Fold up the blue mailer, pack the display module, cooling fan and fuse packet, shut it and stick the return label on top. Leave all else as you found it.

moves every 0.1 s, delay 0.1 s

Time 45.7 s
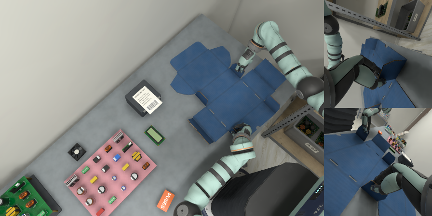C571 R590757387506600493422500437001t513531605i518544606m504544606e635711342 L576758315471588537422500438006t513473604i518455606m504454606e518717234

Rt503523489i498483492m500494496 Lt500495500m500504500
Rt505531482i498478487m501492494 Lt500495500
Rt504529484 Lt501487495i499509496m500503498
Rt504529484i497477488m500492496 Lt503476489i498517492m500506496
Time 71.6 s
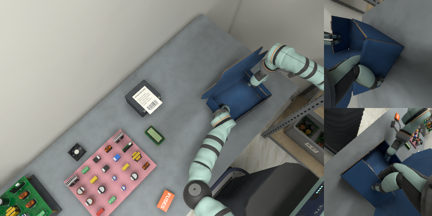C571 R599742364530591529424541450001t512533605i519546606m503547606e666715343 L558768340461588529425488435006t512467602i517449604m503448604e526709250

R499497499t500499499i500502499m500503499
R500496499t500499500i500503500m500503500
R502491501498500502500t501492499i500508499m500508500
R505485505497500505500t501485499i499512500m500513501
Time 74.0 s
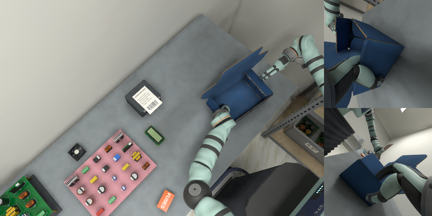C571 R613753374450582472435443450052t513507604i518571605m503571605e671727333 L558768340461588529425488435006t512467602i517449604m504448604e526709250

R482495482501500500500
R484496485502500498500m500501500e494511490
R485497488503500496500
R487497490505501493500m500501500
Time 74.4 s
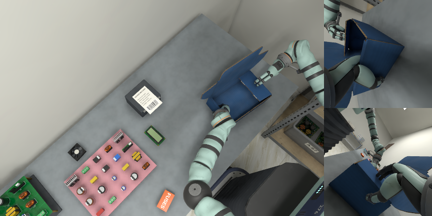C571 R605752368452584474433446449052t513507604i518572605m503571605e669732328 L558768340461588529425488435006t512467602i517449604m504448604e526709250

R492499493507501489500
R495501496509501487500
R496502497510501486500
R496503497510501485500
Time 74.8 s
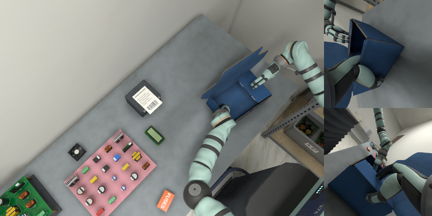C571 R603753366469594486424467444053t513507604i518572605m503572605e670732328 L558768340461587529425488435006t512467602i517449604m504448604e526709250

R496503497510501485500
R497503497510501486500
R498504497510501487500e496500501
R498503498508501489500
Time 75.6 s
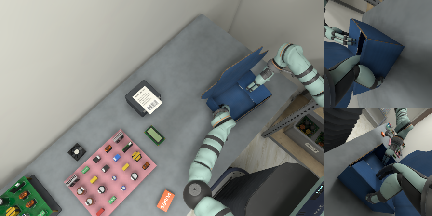C571 R602756366495600505418499443053t513507604i518572605m504572605e669731329 L558768340461587529425488435006t512467602i517449604m504448604e526709250

R500503500504500499500t500504500i500495500m500497500
R499506501509500499500t500510500i500490500m499491500
R499506501510501500500t500513500i500487500m499488500
R500506502509501501500t500499500i500501500m500488500
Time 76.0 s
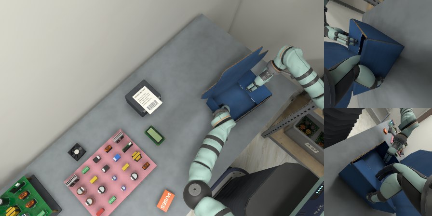C571 R602758367496599515417505444041t513512604i518565605m503565605e669734326 L558768340461587529425488435006t512467602i517449604m504448604e526709250

R500506503508500502500t500497500m500488500
R500505503508500503500t500506499i500496499m500499499
R501504503507500503500i500492500m500502499
R502503503505501503500
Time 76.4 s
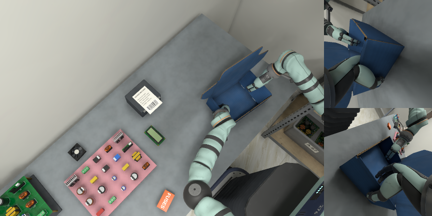C571 R602761369492596526417508445033t513515604i518562605m503560605e669737321 L558768340461587529425488435006t512467602i517449604m504448604e526709250

R501502504505500504500t500506500i500495500m500499500
R501502504505499504500m500498500
R501502503504499505500t500504500i499495499m500497500
R501502503504499506500m500497500e496506491
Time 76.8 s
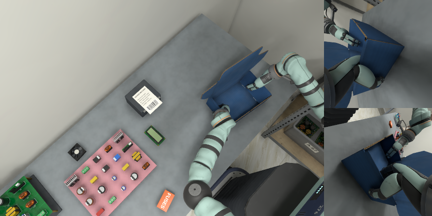C571 R603762371485593532417506445027t513521604i518561605m504559605e670739318 L558768340461587529425488435006t512467602i517449604m504448604e526709250

R501503505504500505500
R502504505504500504500i500495500
R502505504504500504500t500501500
R502506504504500503500
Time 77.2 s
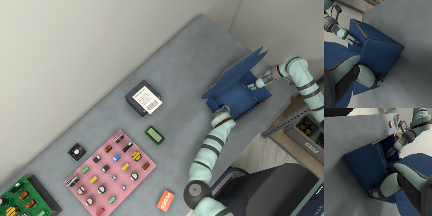C571 R603764373478590537417502444025t513522604i518561605m504559605e669742314 L558768340461587529425488435006t512467602i517449604m504448604e526709250

R501505503t500502500i500494499
Rt500503499
Rt500503499i500493498m500497499
R500499499500500500500t500504499 L500499499500500500500
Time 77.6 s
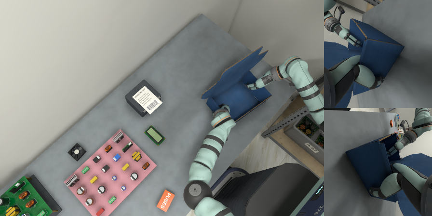C571 R603765373476589539417502444021t513525603i518559605m504558605e668742313 L558768340461587529425488435006t512467602i517449604m504448604e526709250

Rt500503499i499492498m500497499
Rt500506498i499490498m500495499 Lt503493498i500508498m500506498
Rt501507498m500495499
Rt501508498i500490498m500495499
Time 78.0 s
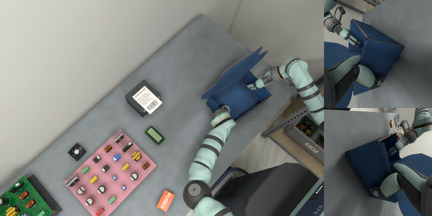C571 R602765373476589539417502444017t513526603i517557605m503556604e669742313 L558768340461588529425488435006t513467602i518449604m504448604e526709250

Rt501509498i500489498m500495499
Rt501510497i500488497m500494499
Rt501512497i499488497m500494499
R501501500t501514496i499487496m500493498
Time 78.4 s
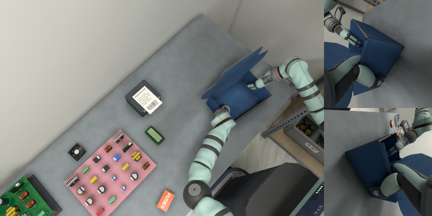C571 R602765373476589539417502444015t513527603i518555605m503554605e669742313 L558768340461588529425488435006t513467602i518450605m504449604e526709250

R501505501501501499500t502515495i499486496m500493498
R501508501t502516494i500485495m501492497
R501509501501500499500
R500510501501500499500t503513496i500490497m500495499
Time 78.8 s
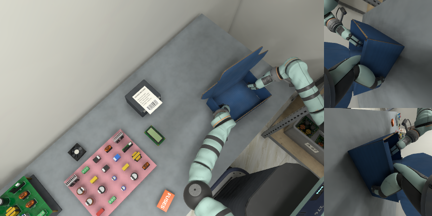C571 R603767374477588541417504445005t512531602i518548603m504549603e668743312 L558768340461588529425488435006t513467602i518449605m504449604e526709250

R500511500501501499500t503511497i499494499m500497500
R500511500t502510497i499494498
R500512500t502509497
R501513501i500494498
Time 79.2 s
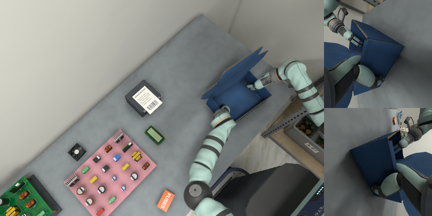C571 R603768374478588542416505446005t511530602i517547603m504548604e668743312 L558768340461587529425488435006t513467602i518449605m504448604e526709250

R501515501
Ri500495499
hold
hold
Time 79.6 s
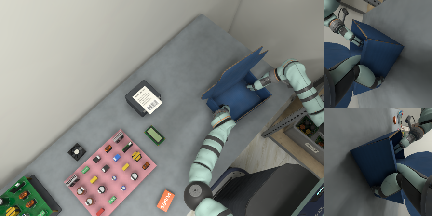C571 R603769374480589541416506446005t511530603i517547604m504548604e668743312 L558768340461588529425488435006t513467602i518449605m504448604e526709250

R501509501
R501505501 L499500500
R499503499t503512497i500493498m500496500 L497500498
R496501496 L494500495
R489500489e493505491 L487500489
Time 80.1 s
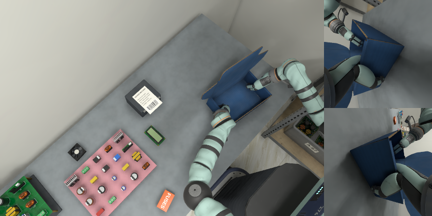C571 R603769374479589541416506446005t511529603i518546604m504547604e668743312 L558768339461588529425488435006t513467602i518449605m504448604e525709249

R483500483e490507488 L481500482
R481501480t503515495i499492497m500496498 L478500479
R481501479 L478500479
R482501480 L479500480
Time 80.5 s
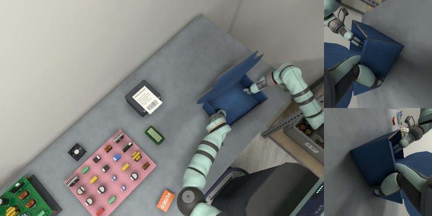C571 R596768367479588542416505446005t511530603i518547604m504547605e664746307 L551768333461588529425488435006t513467602i518449605m504448604e518709242

R483501481 L480500481t501494498
R484501483 L482501483
R487501485e490504490 L484501486
R492501490 L489501491
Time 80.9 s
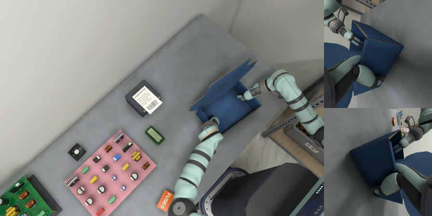C571 R589768360479588541416505446005t511530603i517547604m503547605e661747304 L544768326461587529425488435006t513467602i518449605m504448604e512708235

Rt503514495m500495498
hold
R499501499
R499500499t502511497i500494498m500496499 Lt501495498i499506498m500505498
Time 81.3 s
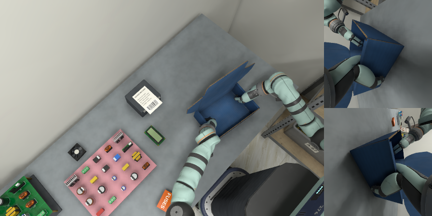C571 R587768358479588541416505446005t511529604i517546604m503547605e660747303 L542768324461588529425488435006t513467602i518449605m504448604e512708234

R501497499t501504499i500498499m500499499 L498499501501502499500t500498499i500502499m500502499
R503490499501498501500t500499500i500501500m500501500 L498497503502504497500t500501500i500499500m500499500
R506476493t500499500i500501500m500501500 L499495505503504496500t500501500i500498500m500498500
R509464484500500501500t499498500i500501500m500502500 L502491504504504496500t500502500i500498500m500498500
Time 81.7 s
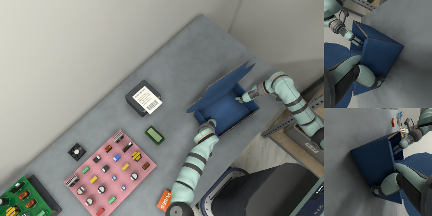C571 R588766358478588542417505445008t512528604i518548605m503548605e662747304 L542768326465588532422492438008t513468602i518448605m504447605e511707234

R509459478498502500500t500498500i500502500m500503500e510496506 L508479496503503497500t500502500i500498500m500498500
R506459475496505500500t500496500i500506500m500508500e506496508 L512466487t500507500i500495500m500494500
R499466475493509500500t501491499i500511500m500511500e501496508 L512459484500499499500t500511501i500494500
R493475475491514499500t502493499e495498507 L509459484499496498500t500513502m500496501
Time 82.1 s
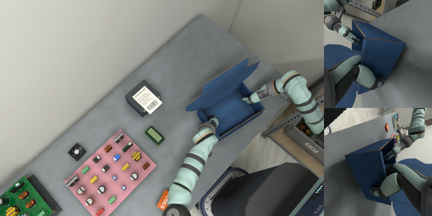C571 R591749349480590540414504450020t511520605i518552605m503553605e666745307 L545757323470588536420497440017t512473602i518444605m504443604e507702231

R488479473488518499500t502496499e489499505 L499468488498490496500t500512502m500498501
R486481470486521499500i500503501e485500503 L487478492497484493500t500507501
R484486467485522499500t501501500 L480484491496480490500i500499500
R483491466485523499500t501503500 L477487489496477489500
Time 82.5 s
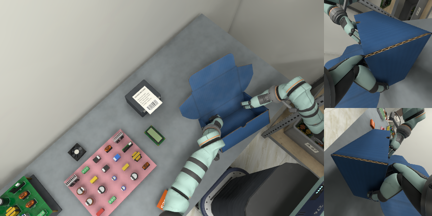C571 R587741337492596527403498476036t513511604i518560605m503560605e660745308 L543745318471592528432501427035t512488605i518440605m504440605e503697226

R484495465486523499500t501506500e478505489 L476489485496475489500t501497500
R484497465486522500500t501509500e477505485 L476491481496474489500t502495500
R485497470488519500500t501511500e484502493 L477493480496474488500t502493500
R488498476490514499500t502513500e490498501 L477493480496474488500t503492500
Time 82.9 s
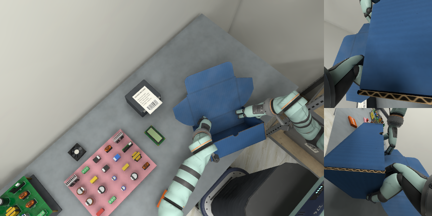C571 R580740322499600507401498510040t511508604i518560606m503561605e652747304 L532742311481597513464505407036t511489604i518440605m504440605e499696217

R493499486494508500500t503514499e495498503 L477494480496474489500t503492500
Rt504513499 L478493481496475489500t503493500
Rt504510499 L481494483496478491500t503495500
Rt502505499 L484495486497483493500t502498500
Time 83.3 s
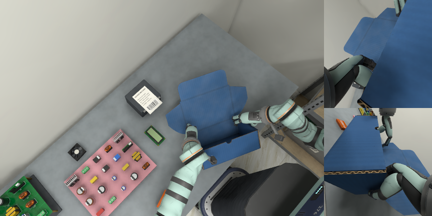C571 R577740317500600500402500521029t513519604i518560606m503561605e651747305 L523740303494600504497504400029t513482605i518440605m504440605e497695210

Rt499498500 L491497492499490496500t499501500
Rt498495501 Lt499502500
Rt498495501
hold
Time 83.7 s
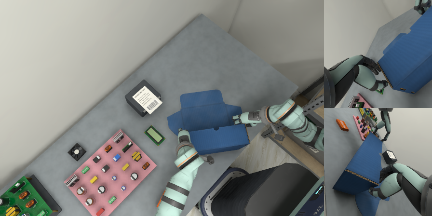C571 R577740317500600500402500521028t513520604i518560606m503561605e651747305 L519739299501600501514501401028t513481605i518440605m504440605e496693206

Lt499501500
Rt500499500
R502499500
R503499500
hold
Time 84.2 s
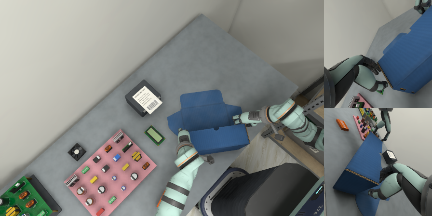C571 R578740317500600500402500520030t513518604i518560606m503561605e652747305 L519739299501600501514501401029t513482605i518440605m504440605e496693206

hold
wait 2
B500501499
B501503499
B501505498
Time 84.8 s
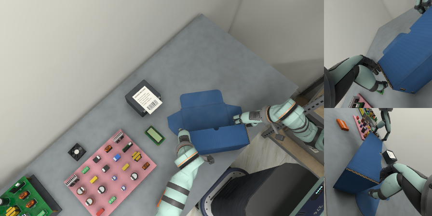C571 R578740317500600500402500521030t513518604i518560606m503561605e652747304 L519739299501600501514501401029t513482605i518440605m504440605e496693206

B501506497
B501506497
B501507497
B501509496
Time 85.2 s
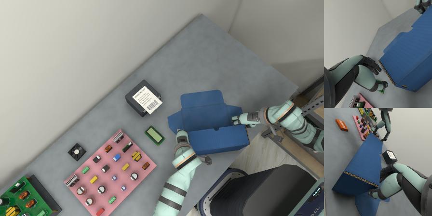C571 R576740315500600500402500522030t513518604i518560606m503561605e650747302 L517739299501600501513501401029t513482605i518440605m504440605e493693206

B502509496
B502509496
B502510495
B502511495
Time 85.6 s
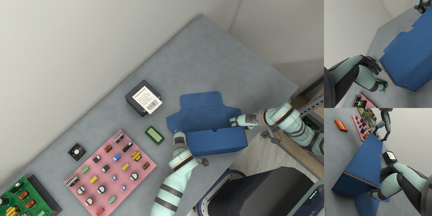C571 R573740314500600500403500523030t513518605i518560606m503561605e647747300 L514739298501600501512501401029t513482605i518440605m504440605e489693205

B502510495
B502509496
B501509496
R501499500 B501508496
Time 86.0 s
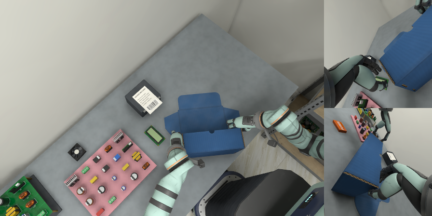C571 R571740312500600500403500524030t513518605i518560606m503561605e645747297 L511739297501600501510501401029t513482605i518440605m504440605e485693205

Rt500501500 B501507496
B501506497
B501505498
B501503499
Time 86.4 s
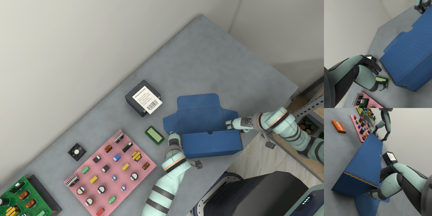C571 R569740311500600500403500525030t513518605i518560606m503561605e643747295 L509739296501600501509501400029t513482605i518440605m504440605e483693204

B501502499
hold
B500501500
B500502499
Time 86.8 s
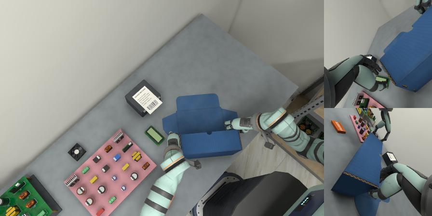C571 R569740311500600500403500525030t513518605i518560606m503561605e642747295 L509739296501600501509501400029t513482605i518440605m504440605e482693204

B500504498
B501506497
B501507497
B502508497
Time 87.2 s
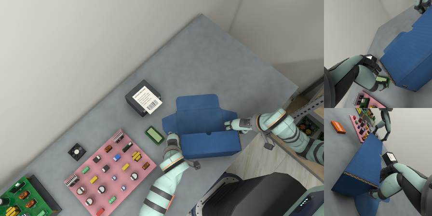C571 R568740310500600500403500526030t513518605i518560606m503561605e641747293 L508739296501600501508501400029t513482605i518440605m504440605e480693204

Rt501501500 B502508496
B502509495
B501510495
B501510495
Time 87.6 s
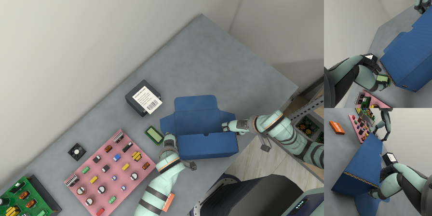C571 R565740309500600500404500527030t513518605i518560606m503561605e638747291 L505739295501600501507501400029t513482605i518440605m504440605e476693204

B502510496
B502509496
B502509496
Rt500501499 L501499500 B501508496
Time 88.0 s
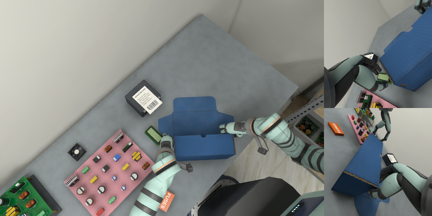C571 R562740307500600500404500529030t513518605i518560606m503561605e636747288 L502739294501600501506501400029t513482605i518440605m504440605e472693203

B501507497
B501505497
Rt499501500 B501504498
B501503499
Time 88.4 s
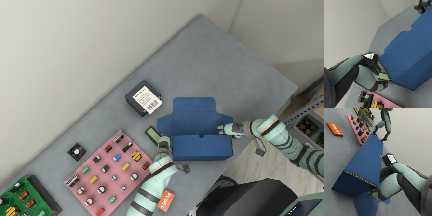C571 R561740306500600500404500530030t513518604i518560606m503561605e634747287 L501739294501600501505501400029t513482605i518440605m504440605e470693203

hold
hold
B500502499
Ri500500499 B500504498
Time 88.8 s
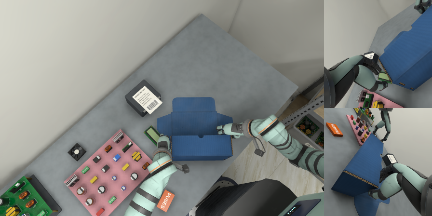C571 R561740306500600500405500530030t512518604i518560606m503561605e633747286 L500739294501600501505501400029t513482605i518440605m504440605e469693203

B501505497
B501506497
B501507497
B502508496
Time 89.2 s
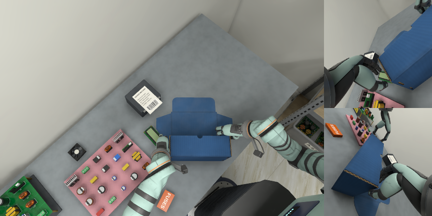C571 R559740305500600500405500531030t512518604i518560605m503561605e632747285 L499739293501600501504501400029t513482605i518440605m504440605e467693203

Rt500500501i500500501 B502509496
B502510496
B502510495
Rt501501500 B501510495
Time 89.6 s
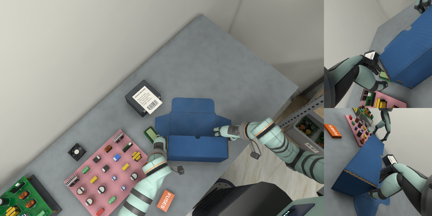C571 R557740303500600500405500532031t512517605i518560606m503561605e629747283 L496739293501600501502501400029t513482605i518440605m504440605e463693203

B501509496
B502509496
Rt500502499i500501500 B502509496
B501508496
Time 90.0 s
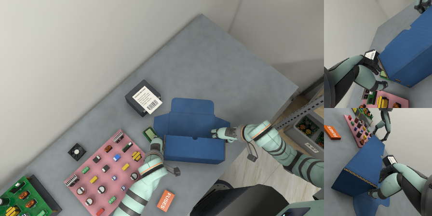C571 R554740302500600500406500533031t513517605i518560606m503561605e626747280 L493739292501600501501501400029t513482605i518440605m504440605e459693203

B501506497
B501505498
Ri501500499 B501504498
Ri501499499 B501503498
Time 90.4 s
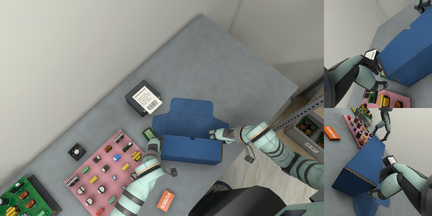C571 R552740301500600500406500534030t513518604i518561605m503561605e624747279 L492739292501600501500501400029t513482605i518440605m504440605e457693203

hold
hold
B500502500
Ri499500500 B500504499
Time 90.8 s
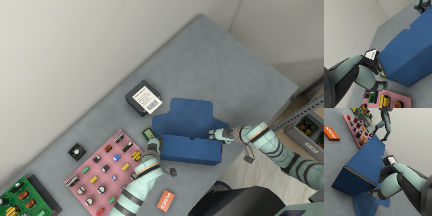C571 R552740301500600500406500534030t513518604i518560605m503561605e624747279 L491739292501600501500501400029t513482605i518440605m504440605e456693203

B501505497
Ri499500501 B501506497
B501507497
B502508496
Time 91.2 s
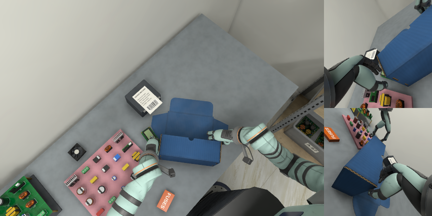C571 R551740300500600500406500535030t513518604i517561605m503561605e623747277 L490739292501600501499501400029t513482605i518440605m504440605e454693203

Rt499501500 B502509495
B501510495
B502510496
Ri501500499 B502510496
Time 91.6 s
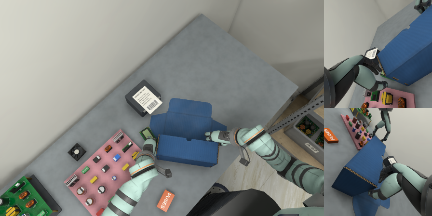C571 R548740299500600500407500536030t512518604i517561606m503561605e619747274 L487739291501600501498501400029t513482605i518440605m504440605e450693203

Rt500502500 B502510495
B502509495
Rt501501500 B501508496
Rt501501500 B501508497
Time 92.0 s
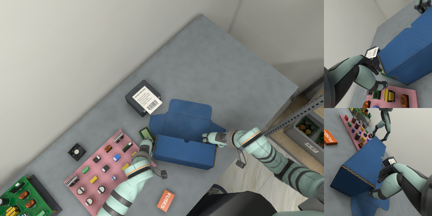C571 R545740297500600500407500537029t512519604i518560605m503561605e616747272 L484739291501600501496501400029t513482605i518440605m504440605e446693203

Ri500500501 B501507497
Rt501500500 B501505497
B501504498
B501503499
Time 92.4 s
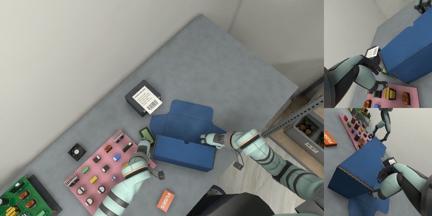C571 R544740296500600500408500538029t512519604i518561606m503561605e614747271 L482739290501600501496501400029t513482605i518440605m504440605e443693203

Rt501500500
B500501499
Rt501500500 B500502499
B501504498
